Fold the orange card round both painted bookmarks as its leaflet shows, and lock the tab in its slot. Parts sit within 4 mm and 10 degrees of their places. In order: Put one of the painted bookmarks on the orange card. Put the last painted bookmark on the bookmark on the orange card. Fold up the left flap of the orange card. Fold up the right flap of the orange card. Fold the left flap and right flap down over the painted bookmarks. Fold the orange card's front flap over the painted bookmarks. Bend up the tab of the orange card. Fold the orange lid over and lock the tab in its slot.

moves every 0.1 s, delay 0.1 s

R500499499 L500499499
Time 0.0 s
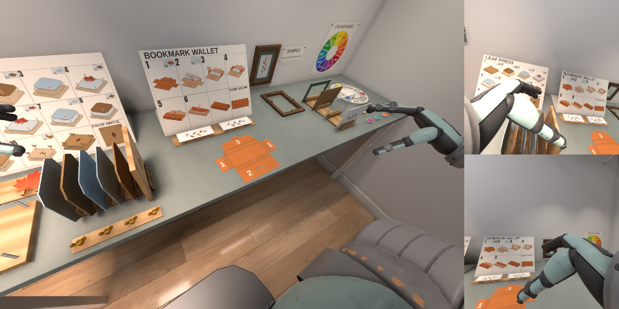C550 R582552317423556531506458591080t513490603i518589604m503590605e617592232 L432545289563552558570496429080t513510603i518411604m503411605e376556199

R500495498e503490492 L501495498e500490495
R501488497e507472482 L501486497e501471487
R502480497501500500500e510459478 L501478496501500501500e503460483
R502474497e512455482 L501473496e504459485
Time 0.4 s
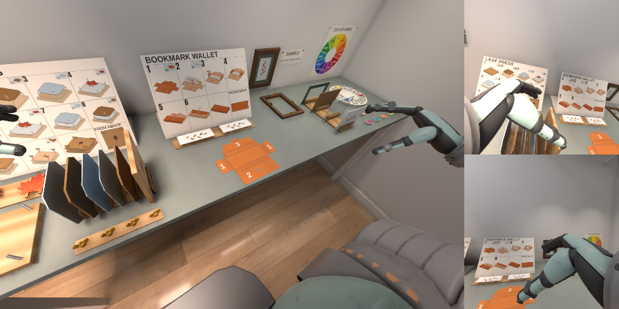C549 R581553319423555531506458591080t513490603i518589604m503590605e618586228 L430545291562552559570497429080t513510603i518411604m503411605e375550196

R501473498e512457487 L501473498e505463490
R499475500e511460491 L499476501e505467492
R499480501e509466492 L499481502e504472493
R499487501e506474493 L499488501499500499500e503480494
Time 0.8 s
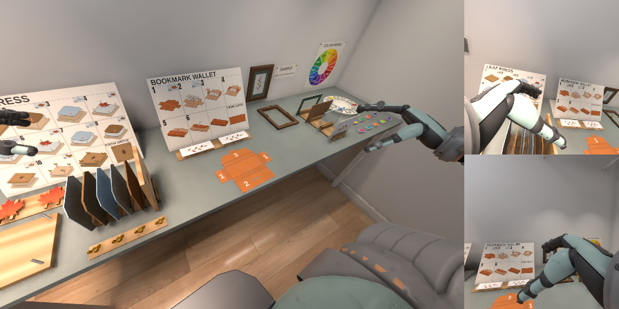C546 R577554324423555530505458590080t513490603i518589604m503590605e620580230 L427546296562552559570497429080t513510603i518411604m503411605e374547198

R499495501e503485496 L499496501e502490497
R499498500499500500500e501496499 L499500500
Re501499499
hold
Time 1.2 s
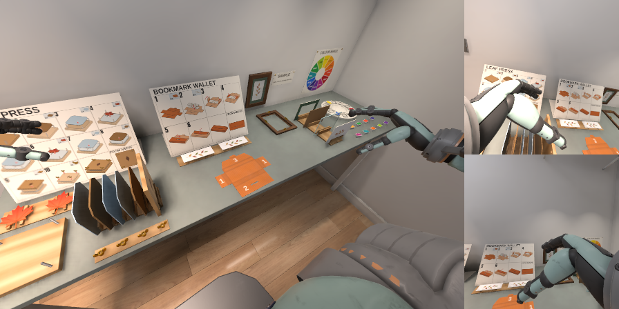C546 R576557326422556530505459591080t513490603i518589604m503590605e620579230 L426549298562552558570496429080t513510603i518411604m503411605e373548198

hold
R501498499 B500498499
B501488496
B501472491
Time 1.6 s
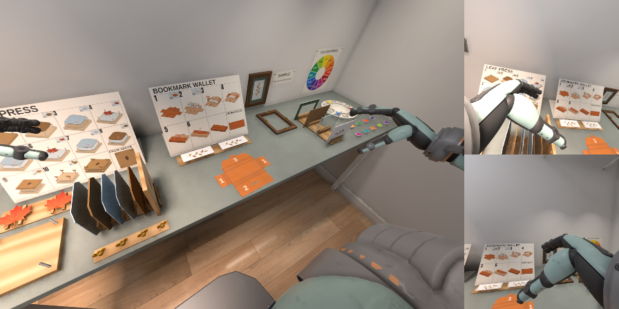C546 R576555326423556530505458591080t513490603i518589604m503590605e622579231 L426549298562552559570496429080t513510603i518411604m503411605e375548199

B501459487
B502452485
R507502503500500501500 B502453485
R500498499 B501462487
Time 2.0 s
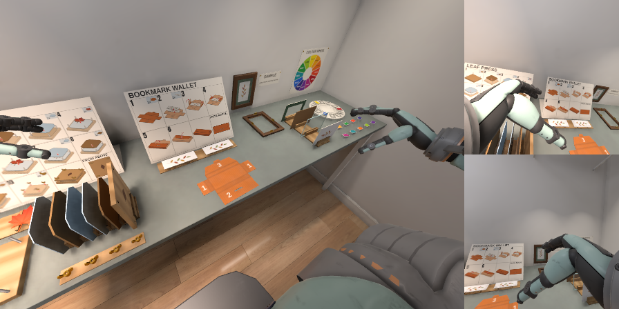C546 R576557326422555530506459591080t513490603i518589604m503590605e619579229 L426548298562553558570496429080t513510603i518411604m503411605e372547198

B501477492
hold
hold
hold
